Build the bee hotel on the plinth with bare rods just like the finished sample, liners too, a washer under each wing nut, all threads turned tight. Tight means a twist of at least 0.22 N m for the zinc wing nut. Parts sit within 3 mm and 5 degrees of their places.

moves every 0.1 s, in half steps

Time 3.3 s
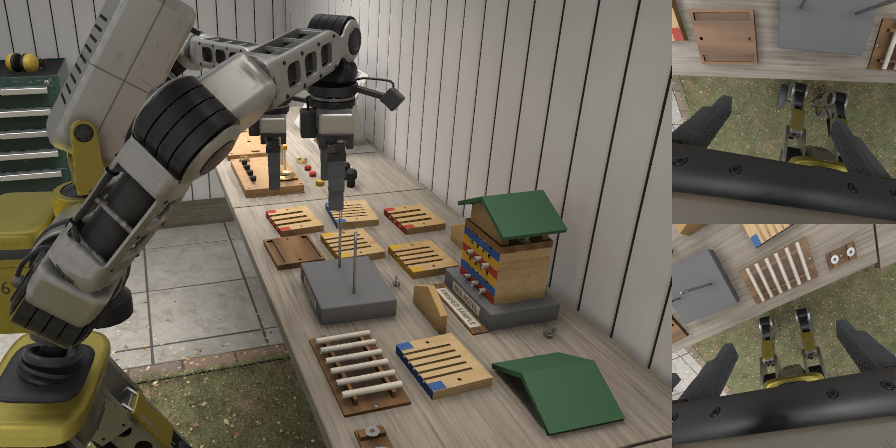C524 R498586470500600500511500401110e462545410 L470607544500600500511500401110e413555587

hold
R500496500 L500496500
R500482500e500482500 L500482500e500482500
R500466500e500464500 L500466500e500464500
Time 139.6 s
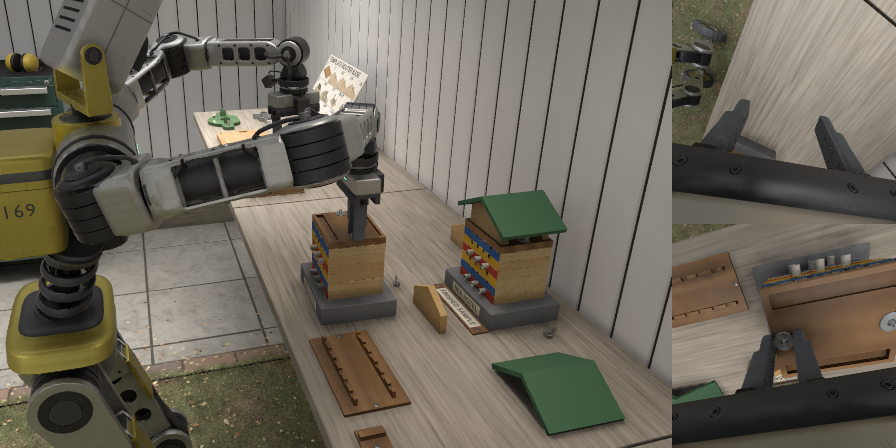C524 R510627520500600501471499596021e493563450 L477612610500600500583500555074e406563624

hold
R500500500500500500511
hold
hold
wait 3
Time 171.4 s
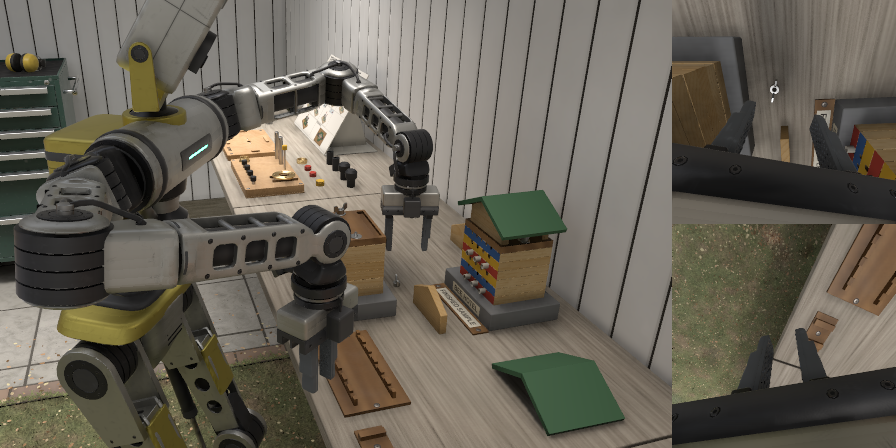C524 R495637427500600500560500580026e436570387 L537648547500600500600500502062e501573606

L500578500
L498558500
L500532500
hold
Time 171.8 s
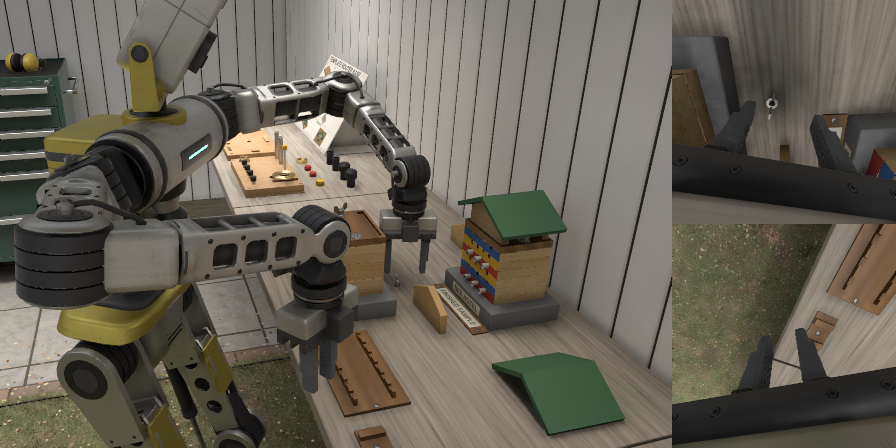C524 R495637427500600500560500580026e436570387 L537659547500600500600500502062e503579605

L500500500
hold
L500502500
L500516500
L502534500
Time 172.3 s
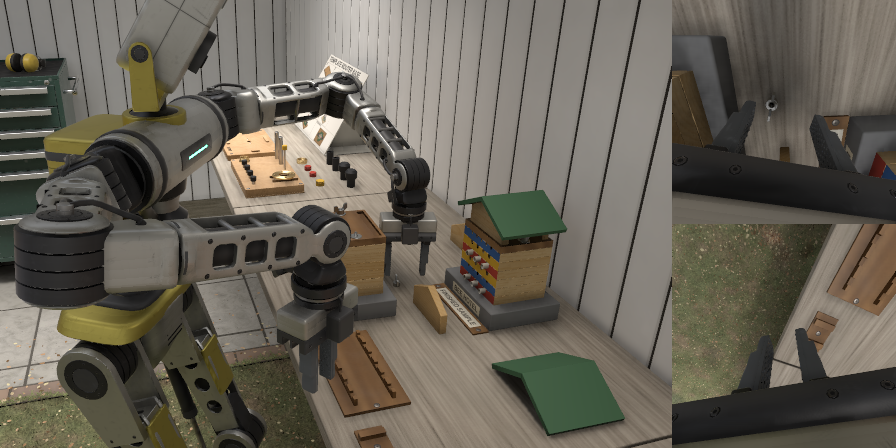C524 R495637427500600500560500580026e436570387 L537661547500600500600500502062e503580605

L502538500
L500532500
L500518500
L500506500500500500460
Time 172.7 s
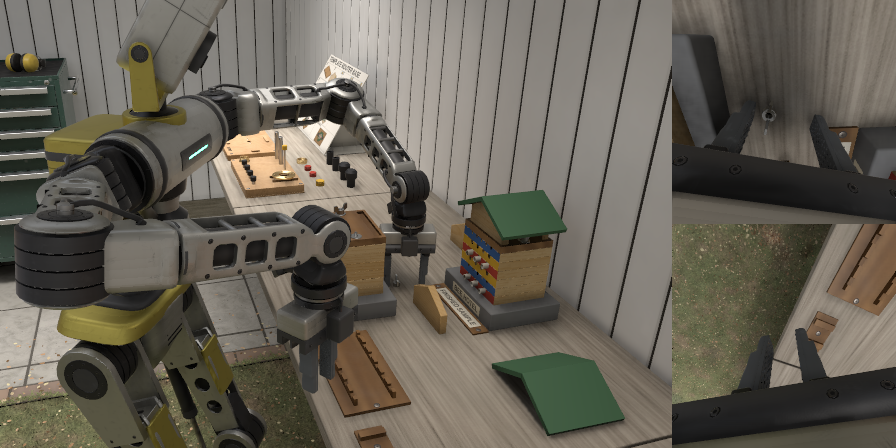C524 R495637427500600500560500580026e436570387 L538667547500600500600500503062e504583603

L500500500500502500460
L500500500500500500460
L500500500500500500483
hold
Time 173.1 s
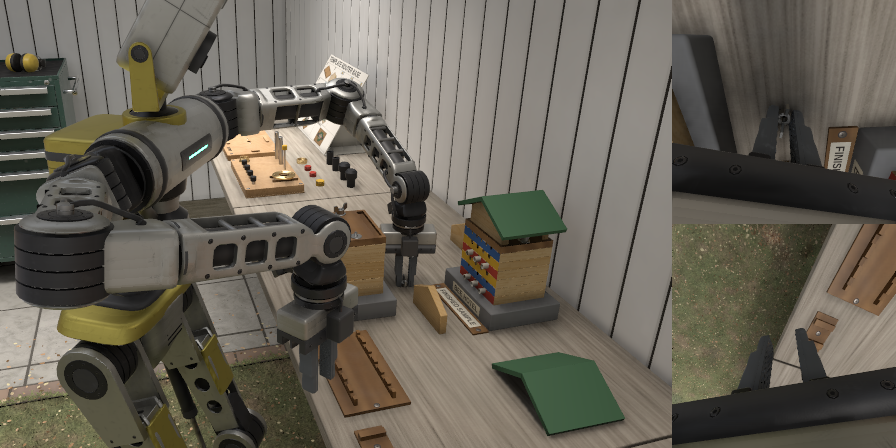C524 R495637427500600500560500580026e436570387 L538667546500600500600500502014e504583603

hold
L500496500
L500476500
L500448498e495474507
L500416498e492456510
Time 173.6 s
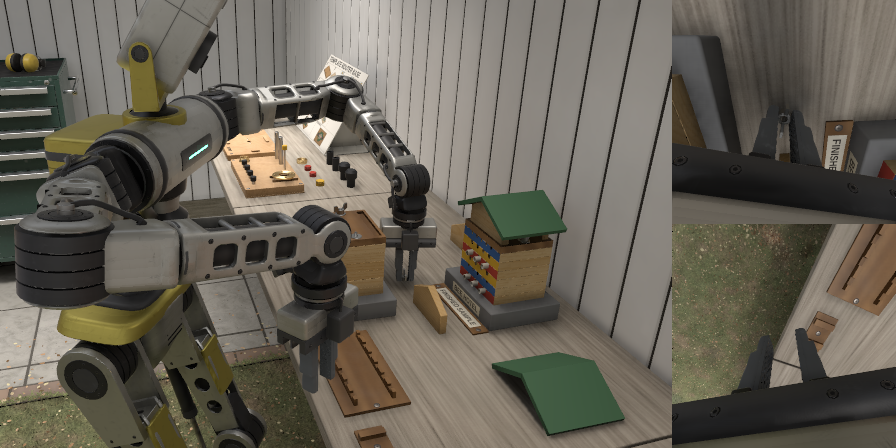C524 R495637427500600500560500580026e436570387 L538661546500600500600500502014e503580604

L498392498500498500500
L493382493500492500500
L485380484500482502500
L471386473500466502500
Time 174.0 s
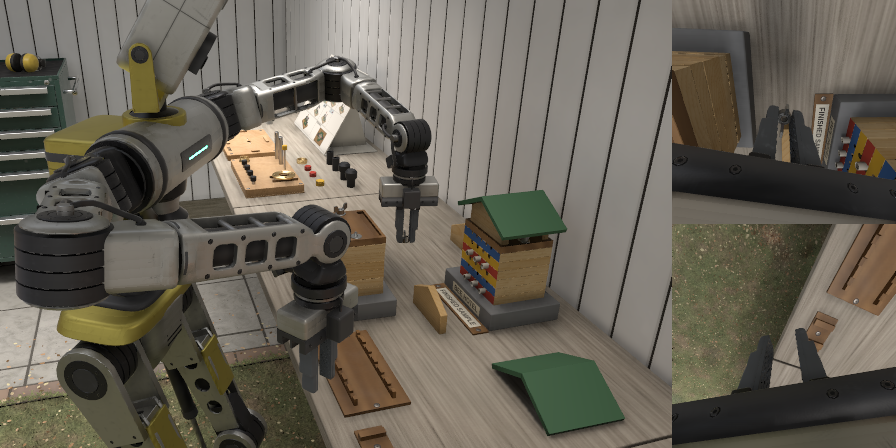C524 R495637427500600500560500580026e436571387 L536637545500600500600500509014e501570607

L454398457500448500500
L439420442500430500500e503448473
L427444429500416502500e509448460
L422468424500410502500e512454451
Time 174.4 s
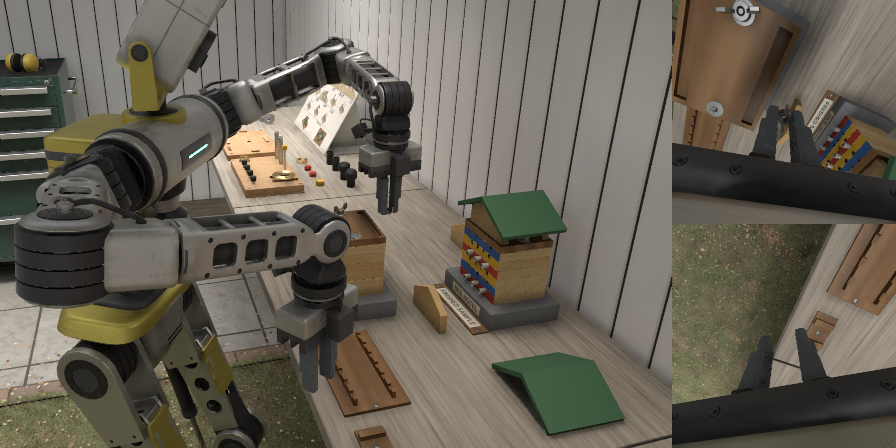C524 R495637427500600500560500580026e436570387 L524619533500600500584500554014e501559602

L424486426500412500500
L441498441500428500500
L458502459498450500500
L478504479498474502500
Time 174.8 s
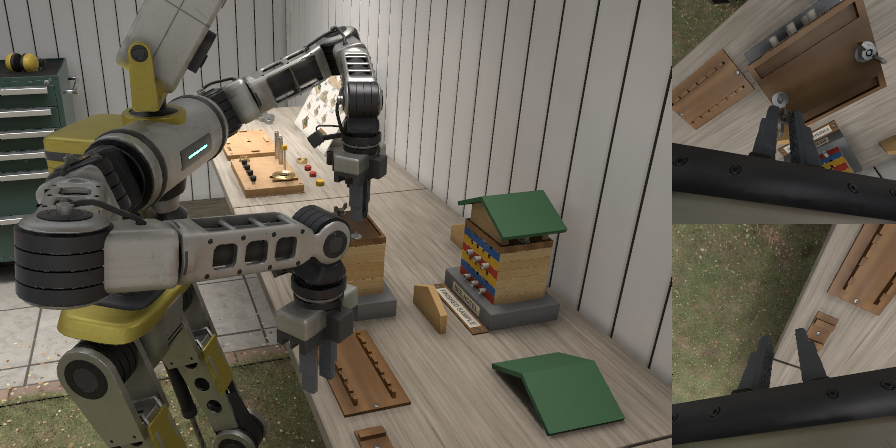C524 R495637427500600500560500580026e436570387 L511618521501600501549499587014e503553592

hold
L500500500500498500500
hold
hold
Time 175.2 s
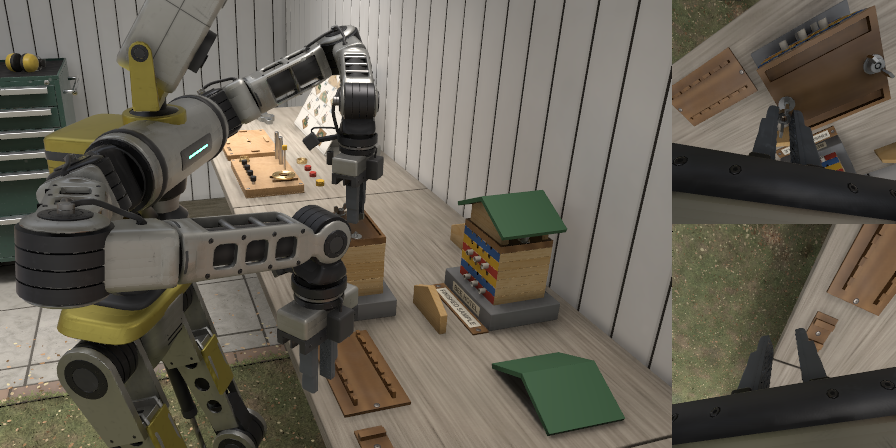C524 R495637427500600500560500580026e436570387 L510618520500600500543500590014e503553591

L503518504
L505534505
L503536506
L500528502500504500500
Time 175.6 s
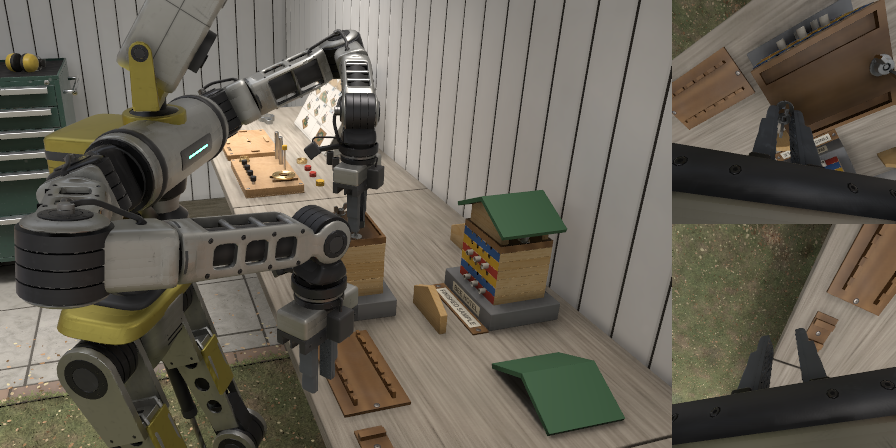C524 R495637427500600500560500580026e436570387 L510623520500600500543500590014e504555591

L500516500500522500500
L500506500500548500500
L500504500500578500500e502510502
L500504500500600500500
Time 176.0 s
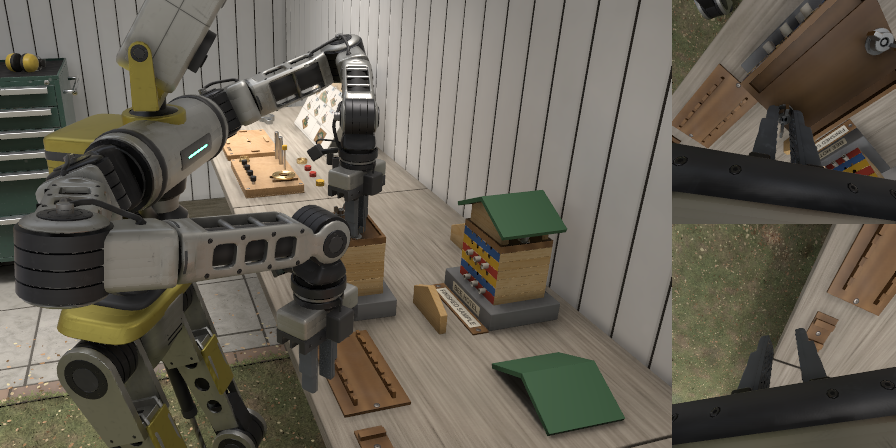C524 R495637427500600500560500580026e436570387 L510625520500600500570500572014e505557591

L500504500500610500500
L500504500500614500500e505516503
L500504500500616500500
L500504500500614500500
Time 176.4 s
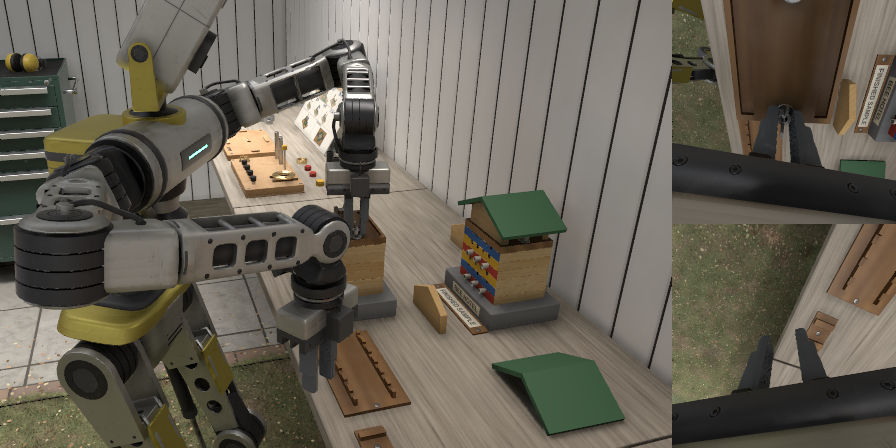C524 R495637427500600500560500580026e436570387 L510625520500600500600500498014e506561592

L500504500500614500500e504514501
L500504500500610500500
L500504500500592500500
L500504500500568500500
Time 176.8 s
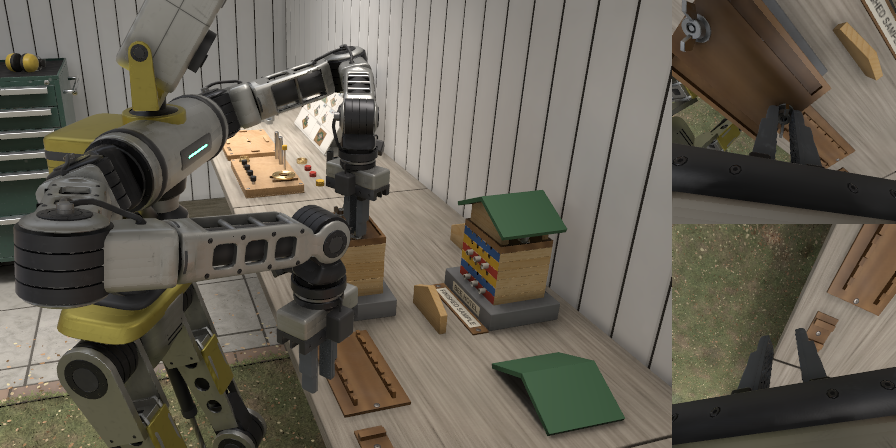C524 R495637427500600500560500580026e436570387 L510625520500600500571500430014e507563592

L500504500500536500500
L500502500500514500500
hold
hold
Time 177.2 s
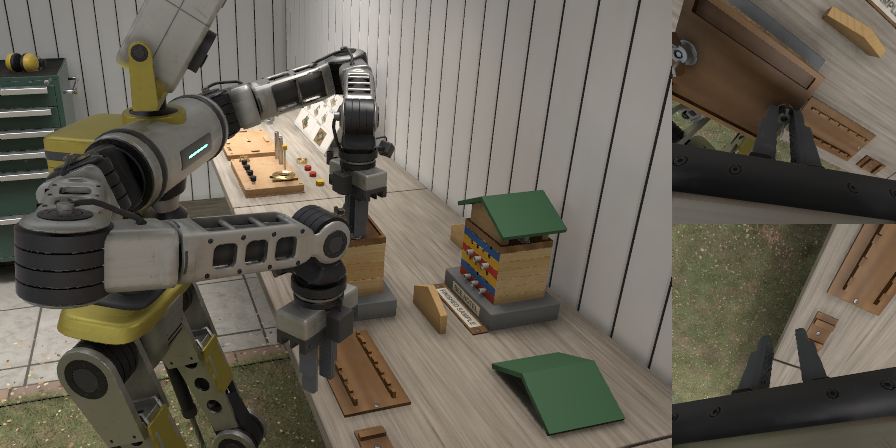C524 R495637427500600500560500580026e436570387 L510625520500600500559500419014e507564592

L500504500500500500522
hold
hold
hold
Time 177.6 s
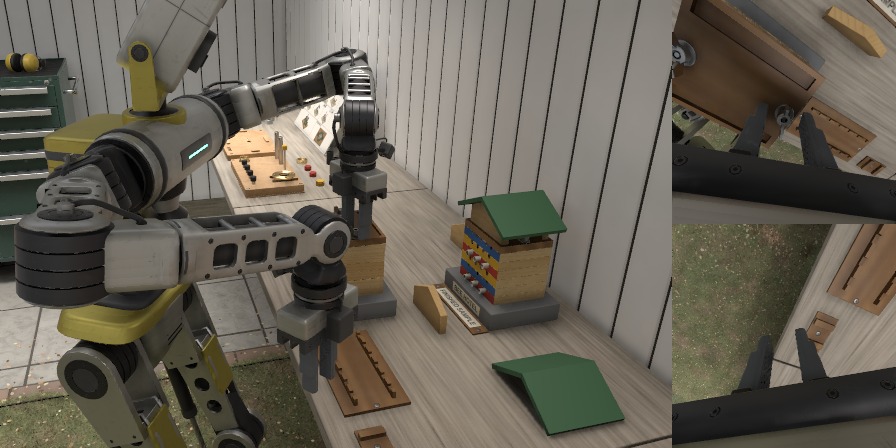C524 R495637427500600500560500580026e436570387 L510625520500600500559500419036e507564592

L504496501500496500500
L529488503500484500500
L551480501500470500500
L547486488500464500500e503488481
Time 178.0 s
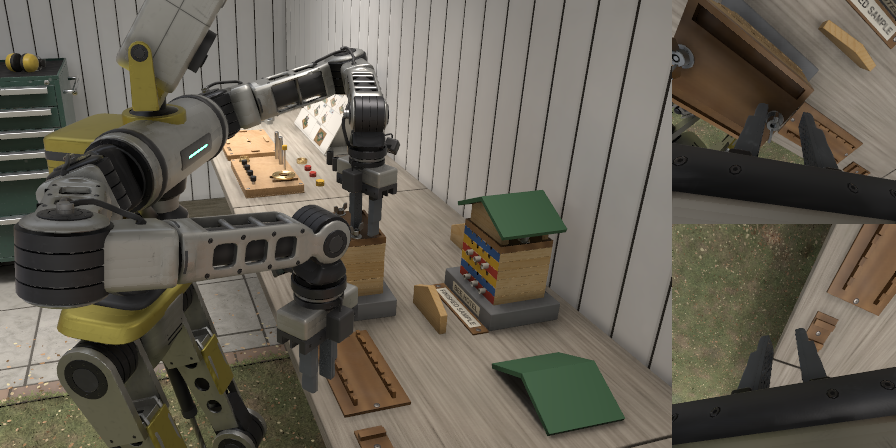C524 R495637427500600500560500580026e436570387 L516623521500600500567500426036e507564592

L525496471500462500500
L503498459500462498500
L481500459500462500500
L465500476498462500500
